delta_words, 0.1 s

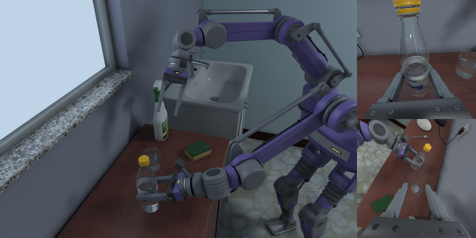R -48 465 743, -25 82 -51, -96 -26 5, 48. L -125 646 560, -92 33 21, 23 0 97, 54. Camera 728, -1 56 83, 100 2 0

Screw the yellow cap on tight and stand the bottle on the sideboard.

R right 0 L right 0 tipaway 0 close 6
